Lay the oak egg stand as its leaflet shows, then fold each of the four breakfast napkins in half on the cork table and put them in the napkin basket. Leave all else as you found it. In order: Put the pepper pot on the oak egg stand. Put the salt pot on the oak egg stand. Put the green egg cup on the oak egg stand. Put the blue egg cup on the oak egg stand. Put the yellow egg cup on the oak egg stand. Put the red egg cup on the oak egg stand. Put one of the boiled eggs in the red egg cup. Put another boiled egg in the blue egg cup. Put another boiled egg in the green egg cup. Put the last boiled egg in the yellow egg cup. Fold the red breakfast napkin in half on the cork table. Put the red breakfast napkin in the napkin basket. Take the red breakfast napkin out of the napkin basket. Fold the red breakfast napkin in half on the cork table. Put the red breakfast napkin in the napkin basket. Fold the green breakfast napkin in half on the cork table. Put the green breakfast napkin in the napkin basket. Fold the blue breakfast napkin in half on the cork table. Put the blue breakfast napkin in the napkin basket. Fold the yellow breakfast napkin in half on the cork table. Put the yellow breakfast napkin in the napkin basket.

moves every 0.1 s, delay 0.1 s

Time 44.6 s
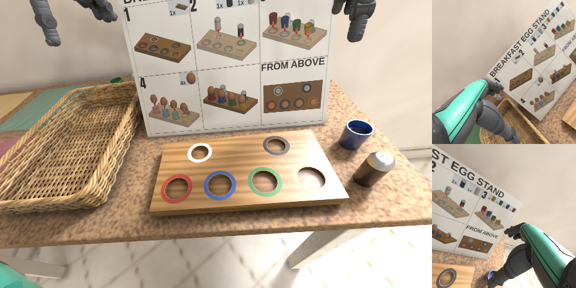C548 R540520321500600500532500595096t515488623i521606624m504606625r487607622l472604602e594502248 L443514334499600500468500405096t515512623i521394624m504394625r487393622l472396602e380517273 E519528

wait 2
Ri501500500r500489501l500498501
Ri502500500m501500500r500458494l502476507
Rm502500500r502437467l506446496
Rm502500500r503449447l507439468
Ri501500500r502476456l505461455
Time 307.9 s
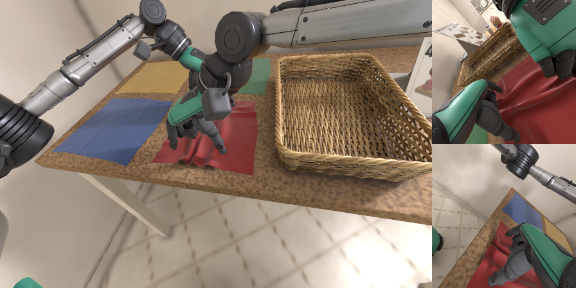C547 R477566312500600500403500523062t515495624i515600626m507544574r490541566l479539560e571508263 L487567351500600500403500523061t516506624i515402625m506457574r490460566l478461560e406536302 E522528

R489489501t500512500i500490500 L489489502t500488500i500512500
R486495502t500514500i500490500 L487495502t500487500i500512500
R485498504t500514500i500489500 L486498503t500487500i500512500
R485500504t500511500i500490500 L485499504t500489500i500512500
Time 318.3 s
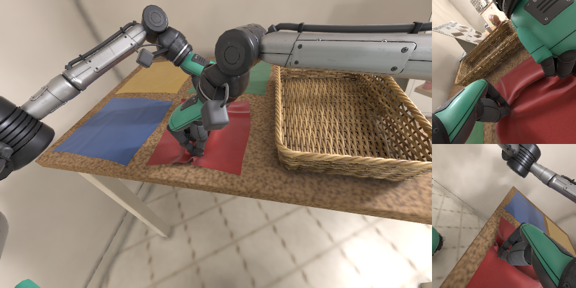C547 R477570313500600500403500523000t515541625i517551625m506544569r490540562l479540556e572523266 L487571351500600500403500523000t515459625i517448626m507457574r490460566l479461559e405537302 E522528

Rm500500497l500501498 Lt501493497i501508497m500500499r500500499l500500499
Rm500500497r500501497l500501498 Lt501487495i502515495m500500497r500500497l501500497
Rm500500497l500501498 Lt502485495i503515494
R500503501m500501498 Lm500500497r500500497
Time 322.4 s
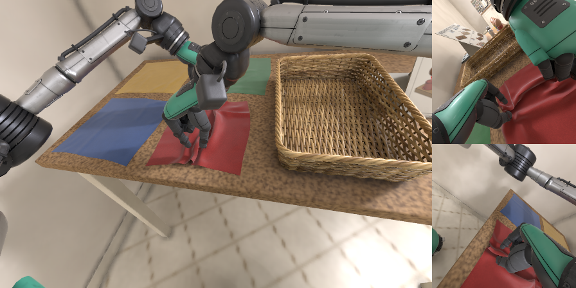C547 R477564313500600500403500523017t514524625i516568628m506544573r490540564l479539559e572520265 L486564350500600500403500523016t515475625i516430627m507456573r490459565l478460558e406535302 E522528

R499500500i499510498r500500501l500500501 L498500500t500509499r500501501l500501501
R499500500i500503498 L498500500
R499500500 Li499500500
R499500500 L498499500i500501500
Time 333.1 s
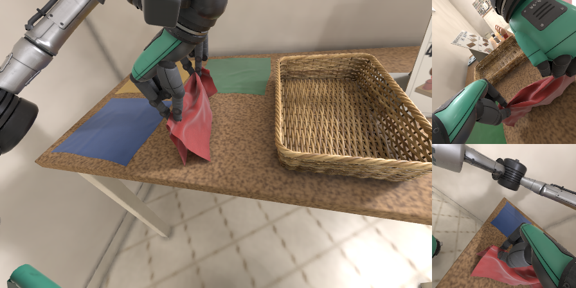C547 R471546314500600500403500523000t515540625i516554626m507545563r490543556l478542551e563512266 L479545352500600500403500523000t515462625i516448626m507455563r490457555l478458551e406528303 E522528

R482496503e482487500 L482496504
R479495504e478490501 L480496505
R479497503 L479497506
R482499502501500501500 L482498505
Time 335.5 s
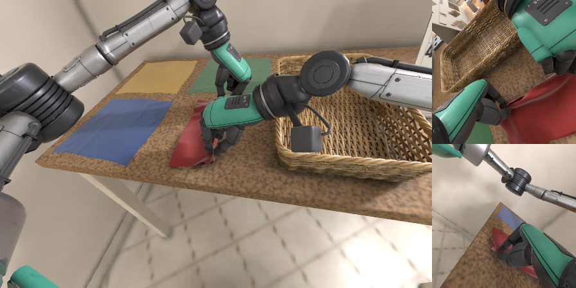C547 R487567310467594508408466522000t515540625i516554626m507545563r490543556l478542551e592536254 L496567349467594508408466521000t515462625i516448626m507455563r490457555l478458551e422530309 E522528

hold
hold
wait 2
R500499499500500499500t501512496i502486495 L500499500499500499500t501487496i502513495r499500501
R500499499500500498500t501502498i501496498m500499503r500499502l500499501e499492501 L500499500499500498500t501497498i501502499m500501503r500502502l500501501
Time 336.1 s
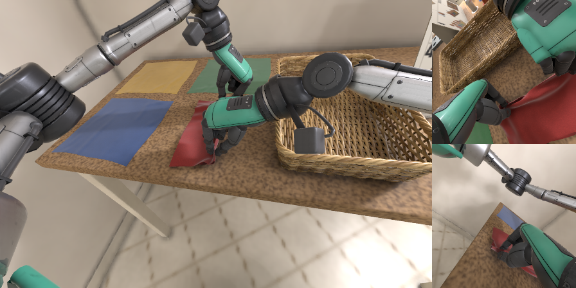C547 R487568310467594507409466522000t515540625i516554626m507545563r490543556l478542551e593536253 L496567348466594508409465521000t515462625i516448626m507455563r490457555l478458551e422530309 E522528

R501498500500500496500t500487500i499513500m500499506r500499504l501497504 L501498500499500496500t500512500i499486501m500501506r500501505l501502505
R501497500499500495500t500478500i499521500m500499510r500497509l500499506 L501498499499500495500t500520500i499477501m500501510r500502509
R501498499499500495500t500478500i499522499l500499504 L501498499499500495500t500521500i499477499m500501508l501501507
R502498499499500494500t500487499i499513499m500500505l500500502 L501497500499500494500t500512500i499487499m499500505
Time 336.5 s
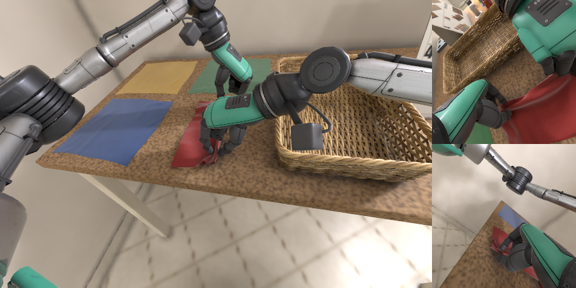C547 R488567310471596507407471522009t515530625i516564626m507544569r490542560l479539555e592533254 L497567349471596506407471522010t515471625i516437627m507456569r490459561l479460555e421531309 E522528

R502497499499500494500r500500502l500500502 L501496500499500494500t500504500r500500502
R501496500498500494500t500499500 L501497499499500494500
R501496500498500493500r500500501 L501497499499500494500
R500495499499500493500l501500501 L500496500498500493500
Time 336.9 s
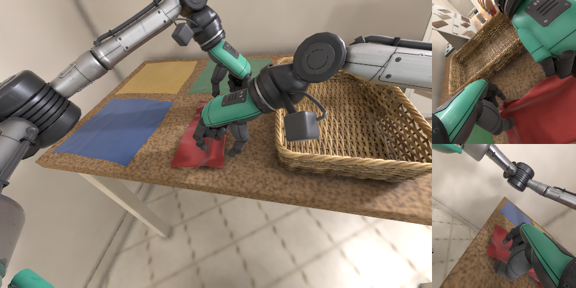C547 R489566310480598505405479523028t515517624i515576625m507544574r490540565l478540558e590529256 L498566348480598505405479522028t515483625i515424626m506457574r490459566l479461559e419532308 E522528

R500495499499500494500 L500495500498500493500
R499494500499500494500 L499495500499500494500
R499494500499500494500l500499501 L499494500499500494500
R499494500498500494500 L499494500499500494500
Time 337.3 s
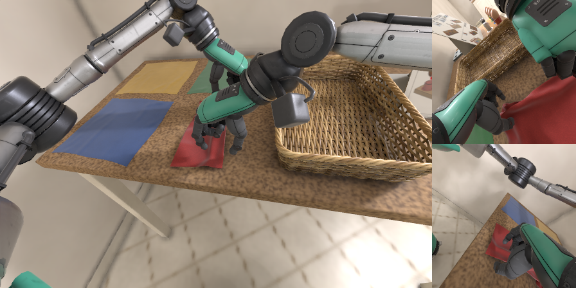C547 R489565310489599503403489523028t515517624i515576625m507544574r490540566l479540559e587524258 L498564348489599503403489523028t515483625i515424626m506456574r490459566l479461559e416534307 E522528

R499495500498500494500 L499494500499500494500
R499495500499500495500 L499495500499500495500
R499496500500500496500 L499497500499500497500
L500498500499500498500
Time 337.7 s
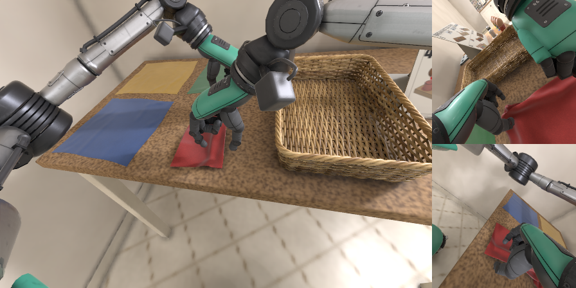C547 R489562310498600500403498523028t515517624i515576625m507544574r490540566l478539559e583520259 L498562348498600501403498523028t515483625i515424626m506456574r490459566l479461559e414535306 E522528

R500499499500499499500 L500498499
R500499499
hold
hold
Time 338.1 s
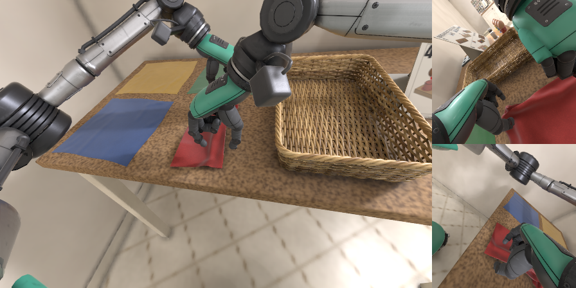C547 R489562309500600500403500522028t515517624i515576625m507544574r490540566l478539559e583519260 L498562348500600500403500523028t515483625i515424626m506456574r490459566l479461559e413535306 E522528

R499501500 L500501500
R498503500500500501500 L499503500500500501500
R497505501500501502500e501501500 L498506500501500502500
R496506501501501503500e502503500 L497507499501500503500e498498500
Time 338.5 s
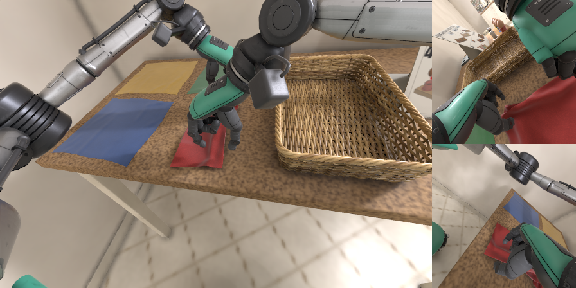C547 R489562310499600500403499522028t515517624i515576625m507544574r490540566l478539559e582520260 L498562348499600500403499523028t515483625i515424626m506456574r490459566l479461559e414535306 E522528

R496508500501500504500e502506500 L497509499501500503500e498497500
R496509500 L498509500501500503500
R497510500500500502500 L498511499
R499511500 L499511499500500501500
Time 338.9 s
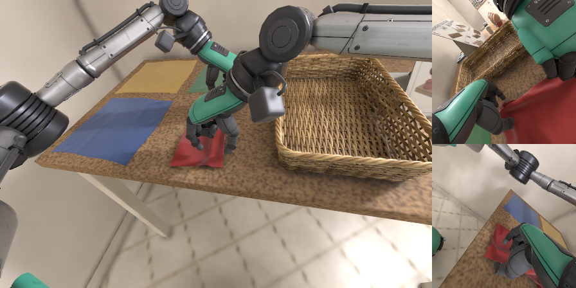C547 R487566310495600501403494523028t515517624i515576625m507544574r490540566l478539559e583521260 L497566348494600502403494523028t515483625i515424626m506456574r490459566l479461559e413535306 E522528

R500510500 L499510500
R500508500 L500508500
R500505500 L500506500
R500504499 L500504499
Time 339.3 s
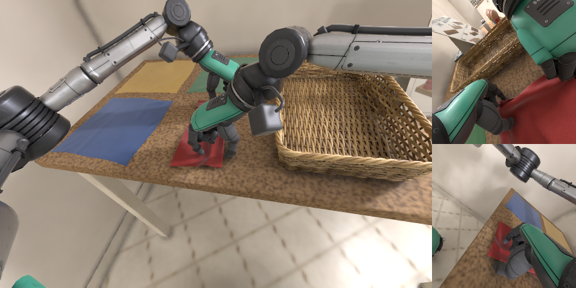C547 R486570310494600501403494523028t515517624i515576625m507544574r490540566l478539559e583523260 L496570348494600502403494523027t515483625i515424626m506456574r490459566l479461559e412536305 E522528

Rt500501500
R500504500
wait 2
R499504500t500505500i500495500 L499503500t500493500i500505500
L498503501
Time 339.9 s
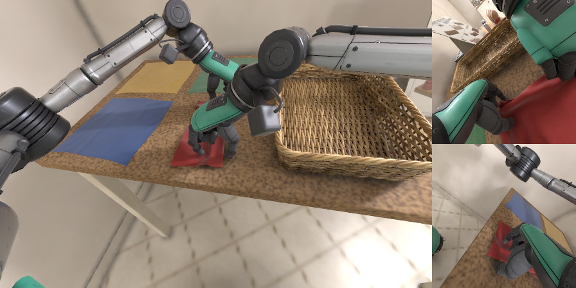C547 R486570310494600501403494523028t514517624i515576625m507544574r490540566l478539559e583524261 L497570348495600502403494523027t515483625i515424625m506457574r490459566l479461559e412537306 E522528

R498504500 Lt500493500i500506500
Rt501505500i500496500 L497504501500500502500t500495500i501507500
R497504501501500502500i500496500 L496504501t500495500
R497504501i500496500 Lt500495500
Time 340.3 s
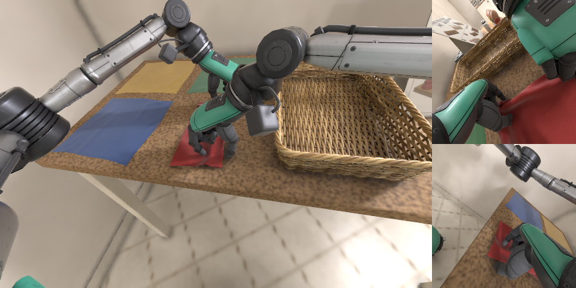C547 R486570310494600501403494523025t514517624i515571625m507544574r490540566l478539559e582523261 L496570348494600502403494523019t515475625i514425626m506457574r490459566l479461559e412537306 E522528

Ri500496500 L496504501t500495500i501509499
R497505501t501507500i500496500 L496504501500500502500t500495500
R496505501i500496500 L496504502t500496500
R496505501t500503500i500495500 L496504502t500495499
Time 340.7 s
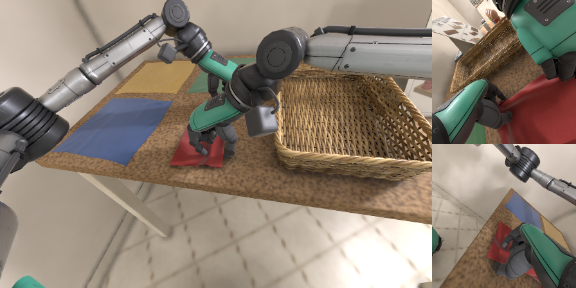C547 R486570311494600502403493523025t515515625i515566625m507544574r490540566l478539559e582524261 L496570348494600502403493523013t515469625i515426626m506457574r490459566l479461559e412536306 E522528

R497505501500500502500i500495500 L496504502t499495499i500508499
R497505501i501495500 L496504501500500502500
R497505501t501504499i501495500 L496504501t500497500i501503499
R497505501500499502500i501495500 L496504502
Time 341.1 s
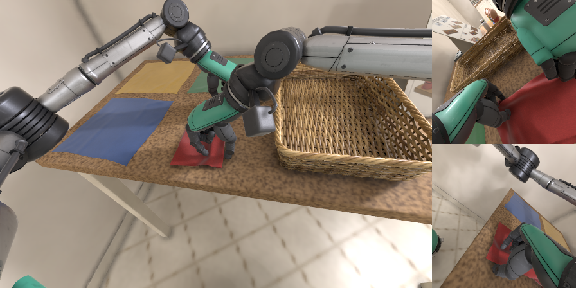C547 R485570311493600502403493523025t514512625i516560625m507544574r490540566l478539559e582524261 L495570348493600502403493523007t515464624i514426626m506457574r490459566l479461559e411536306 E522528

R497505501i500495500 L496504502t500498500
R497505501500500502500t500504500i500495500 L496504502500500502500t500497500i500501500
R497505501i500495500 L496504501i500501500
R497505501500500502500t500505500i501495499 L496504501t500497500i500501500
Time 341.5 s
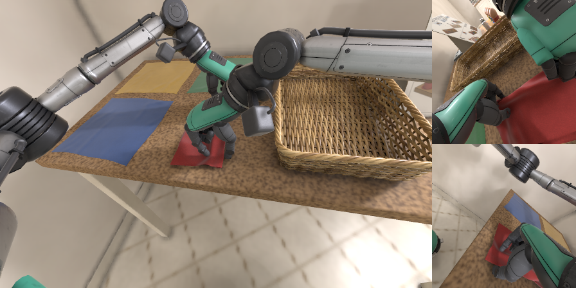C547 R484570311492600502403492523025t515509624i516554626m507544574r490540566l478539559e582524262 L494570349492600502403492523006t515461624i515423626m506456574r490459566l479461559e411536305 E522528

R497505501i501494499 L496505502
R497505501500500502500i500498499 L496505502500500502500t500497500i501501500
R497505501t501512500i501496499m500500499r500500499l501500499
R497505501t501517499i501493497m500500497r500500497l501500497 L496505501t500496500i501501500
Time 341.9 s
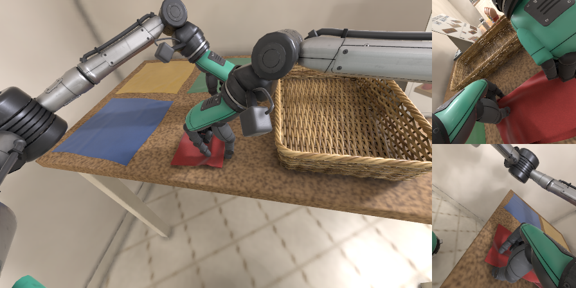C547 R483570311492600502403492523025t514506624i517549625m507544574r490540566l478539559e581524262 L494570349492600503403491523005t515458624i515420626m506456574r490459566l479461559e411536305 E522528

R497505501500500502500t501519499i501491497 L496505501t500496500
R496505501i501494497m500500497r500500497l501500497 L496505502500500502500i501501500
R496505501t501518499i500496499m500500497r500500497l501501497 Li501500500
R496505501501500503500t501518498i501495497m500500497 L496505501t500498500
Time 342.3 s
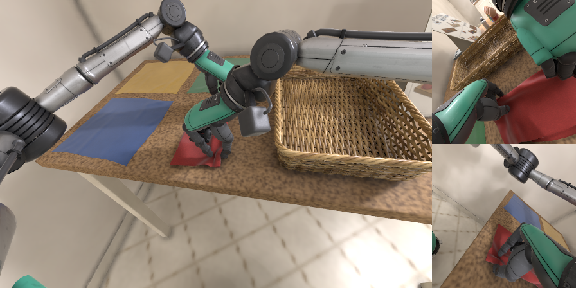C547 R483570311492600502403491523014t514513624i519540621m507544570r490540563l479539556e581525262 L493570349491600503403491522002t515455624i515418625m506456574r490459566l479461559e411536305 E522528

R496505501m500500497r500500497l500500498 L496505501500500503500t500501500i500502500
Rt501516498m500500497r500500497l500500498 L496505501t500497498i500508500m500500499r500500499l500500499
R497505501t501512499m500500497l500500498 L496505502t500493496i501513499m501500497r500500497l500500497
R497505501i500500501m500500497r500501498l500501498 Lt501493496i502514499l501500497
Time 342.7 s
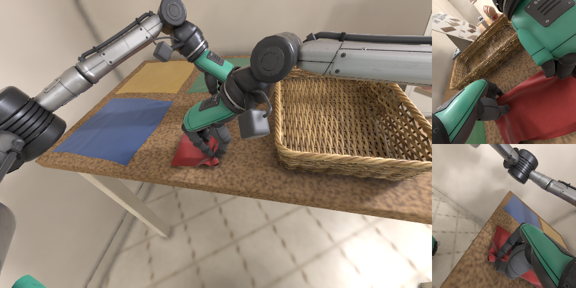C547 R482570311490599503403490523003t515522623i519536619m507544566r490540559l479540553e581525262 L492570349490599503403490522001t515452623i514416625m506456574r490459565l479461559e411536305 E522528

R496505501m500500497r500501498 L496505502m500500497r500500497
R496505501500500502500m500501498l500501499 Lt500497499i501509499m500500497r500500497l501499498
R496505501t501513498r499501499l500501499 L496504501500500502500t500498500m500500497l500500498
R496505501 Lm500500497r500500497l500500498
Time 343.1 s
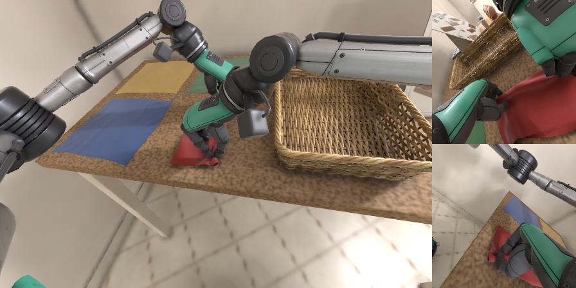C547 R482570311489599503403489523004t515522624i519537620m507544563r490541557l479541551e581525262 L492570349490599503403489522000t516446620i515425625m506456569r490459562l479460555e411536305 E522528

Rr500502499 Lt500498500i501507499m500500497l500500498
Rt501511498l500501500 Lm500500497r500499497l500499498
Lm500500497l500499498
Lt500497500i501507500m500500497r500499498l500499498
Lm500500497r500499498
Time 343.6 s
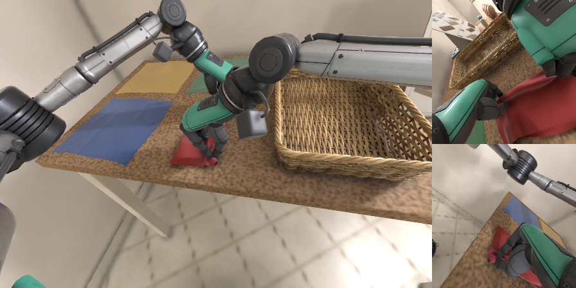C547 R481570311489599503403488523002t515524624i519537620m507545563r490543556l478542551e581526262 L492570349489599503403489522000t516446621i515426624m506456566r490459558l479459553e411536305 E522528

Lt500497499m500499498l500499499
Rt501512498 Lt500495498i501509499r499499499
Lr499499499
R498504501 L498503502m500500499
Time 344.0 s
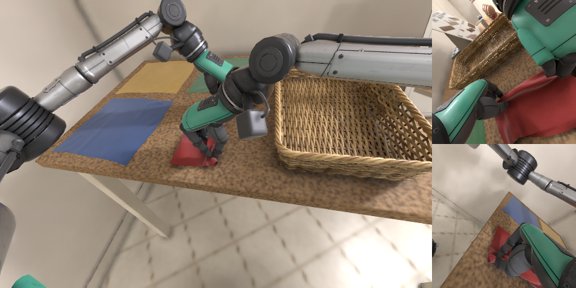C547 R481570311489599503403488523002t515524624i519537620m507545563r490543556l478542551e581526262 L492570349489599503403489522000t516446622i515427625m506455564r490458556l478458551e411536305 E522528

R498503501 L498502502i501509499
R498502501i500498499 L498501501
L498500501
R499501500 Li501508498
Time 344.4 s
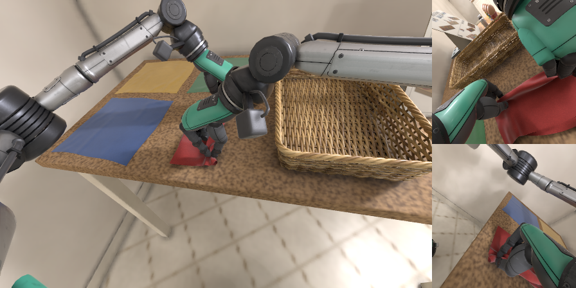C547 R481569311489599503403488523001t515526624i519538621m507545563r490543556l478542551e581526262 L492570349489599503403488522000t516446622i515429625m506454564r490457556l478458551e411536305 E522528

Li501508498
hold
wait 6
R500500500 L500499499
R500499500
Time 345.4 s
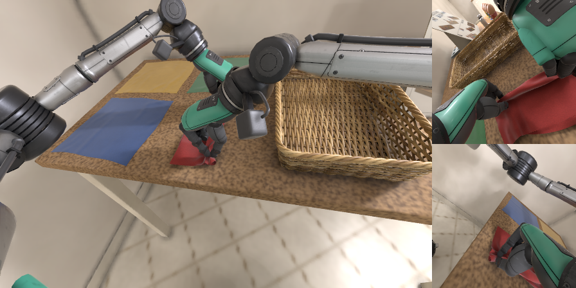C547 R481569311488599503403488523000t515527624i519539621m507545563r490543556l478542551e581526262 L491570349488599503403488522000t516446622i515430625m506454564r490457556l478458551e411535305 E522528

R500497500 L500497500
R500495500 L500495500
R500493500e499494500 L500493500
R500491500e500493499 L500492500
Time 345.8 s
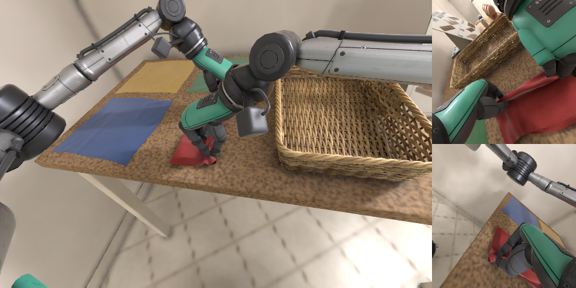C547 R481569311488599503403488523000t515527624i519539621m507545563r490543556l478542551e581525262 L491569349488599503403488522000t516447622i515431625m506454564r490457556l478458551e411535305 E522528

R500490500 L500491500
R500491500 L500490499
R500492500 L500492499
R500494500 L500494500
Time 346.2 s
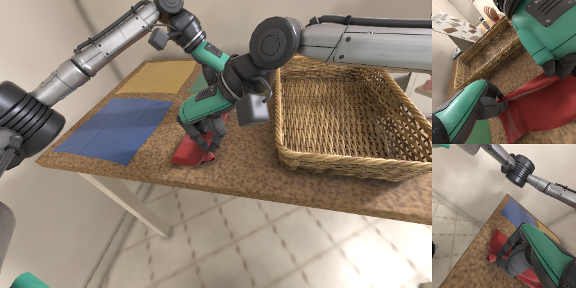C547 R481565311488599503403488523000t514527624i519539621m507545563r490543556l478542551e581523262 L491565349488599503403488522000t516447622i515431625m506454564r490457556l478458551e412534305 E522528

R499497499
hold
R500499500 L500499500
hold
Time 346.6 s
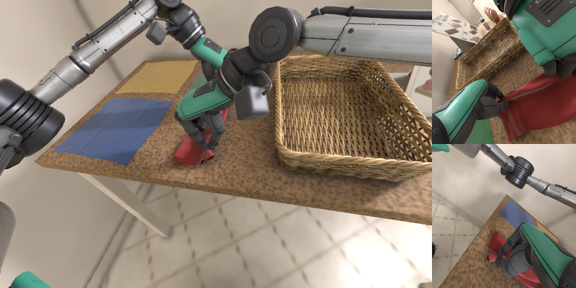C547 R481563311488599503403488523000t514527624i519539621m507545563r490543556l478542551e581523262 L491563349488599503403488522000t516447622i515431625m506454564r490457556l478458551e412533305 E522528

hold
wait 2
R500495499 L500495499
R500488499500500499500 L500488499499500499500
R501481499499500498500 L500481500
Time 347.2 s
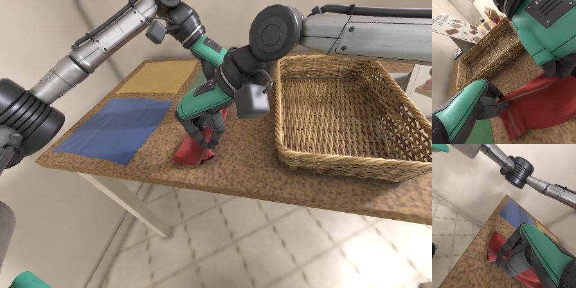C547 R481562311488599503403488523000t514527624i519539621m507545563r490543556l478542551e581522261 L491563349488599503403488522000t516447622i515431625m506454564r490457556l478458551e412533305 E522528

R501476499499500498500 L499476500500500498500
R502472500500500497500e495483499 L500471500500500497500e502488501
R503468500500500497500e495480498 L501468500499500497500e504486501
R506467500499500497500e495482498 L504467500499500497500
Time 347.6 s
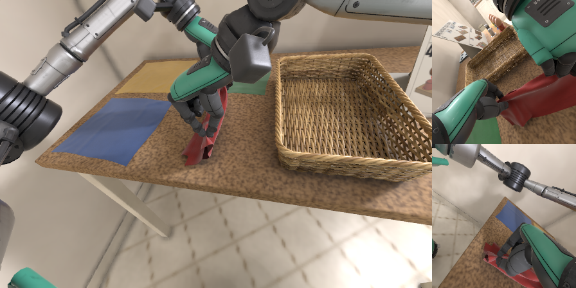C547 R482552311491600502403491523000t514527624i519540621m507545563r490543556l478542551e579517261 L492553349491600502403491522000t516447622i515431625m506454564r490457556l478458551e413530306 E522528

R509469501499500497500e497485497 L508468500499500497500
R513470501499500497500e499486496 L512470501
R516471501e502488495 L515470501500500498500
R519473502499500498500e503491495 L519473502500500498500
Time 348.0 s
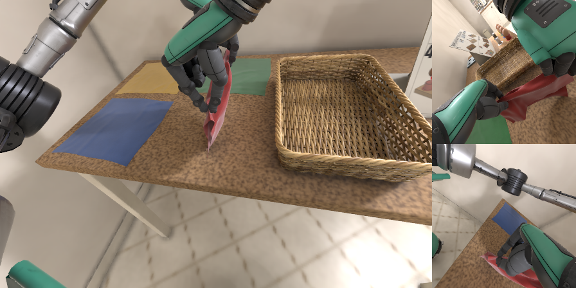C547 R486539311496600501403496523000t514527624i519540621m507545563r490543556l478542551e578510260 L495539350495600501403495523000t516447622i515431625m506454564r490457556l478458551e418524307 E522528

R522476502499499497500e504491494 L522475502500500498500
R525479502 L525479502500500498500
R527483502500500498500 L527483501500500498500
R530488502 L530487501
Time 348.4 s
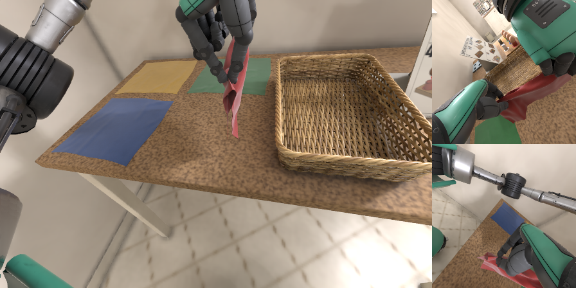C547 R495528312499600500403498522000t514527624i519540621m507545563r490543556l478542551e580506258 L504528350498600500403498523000t516447622i515431625m506454564r490457556l478458551e428519309 E522528

R532491501 L531492501500500499500
R533496500 L533496501
R532499500e516504490 L533499501
R532501500e516504489 L533501500
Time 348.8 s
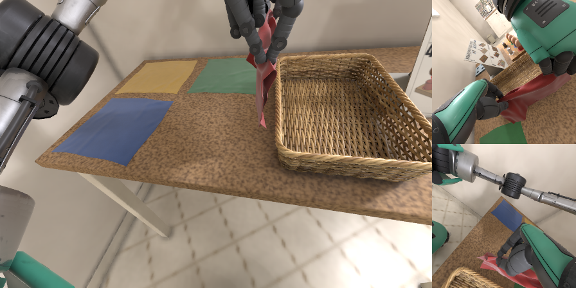C547 R509525313500600501403500523000t514528624i519540621m507545563r490543556l478542551e586507254 L518524351500600500403500523000t516447622i515431625m506454564r490457556l478458551e441515310 E522528

R532503500e515503489 L532503500
R527511500 L527510500
R520519499 L521518500
R512523500 L512523500
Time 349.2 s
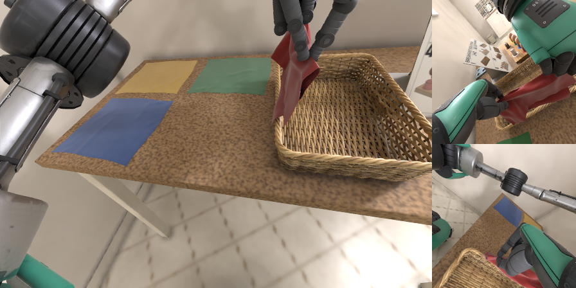C547 R522527313500600501403499523000t514528624i519540621m507545563r490543556l478542551e593510249 L531527351500600500403500523000t516447622i515431625m506454564r490457556l478458551e453513308 E522528

R505522500 L505522499
R501517499 L501517500e493508503
R500512499 L501512499e494504502
R501506499 L500506499
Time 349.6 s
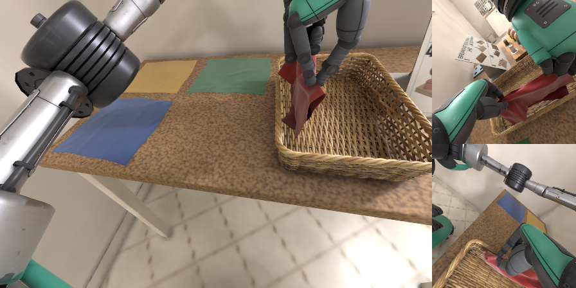C547 R526536312500600500403500523000t514528624i519540621m507545563r490543556l478542551e597515247 L535536351500600500403500523000t516447622i515431625m506454564r490457556l478458551e453518309 E522528

hold
hold
hold
hold
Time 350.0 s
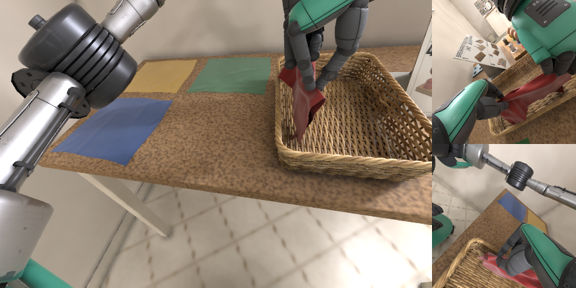C547 R526537312500600500403500523000t514528624i519540621m507545563r490543556l478542551e597515246 L535537350500600500403500523000t516447622i515431625m506454564r490457556l478458551e452518310 E522528

hold
hold
R499500500
hold
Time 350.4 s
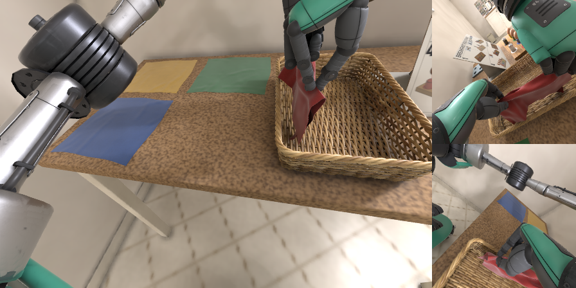C547 R526537312500600500403500523000t514528624i519540621m507545563r490543556l478542551e597515247 L535537350500600500403500523000t516447622i515431625m506454564r490457556l478458551e452518310 E522528

hold
hold
hold
R501502499 L501503499
